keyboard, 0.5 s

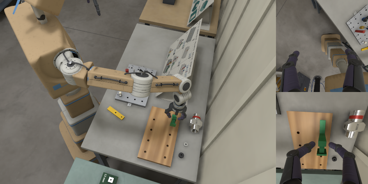R 212 1080 531, 0 100 0, 96 0 -28, 37, tips 0 -27 146, 0 26 146. L -276 810 1160, 0 100 0, 55 0 -84, 126, tips 0 75 146, 0 -74 147. Base. Camera 1207, 0 84 55, 100 0 0

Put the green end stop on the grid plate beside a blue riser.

R> f25 x30 thumb 0 18 -4 index 0 -22 -6
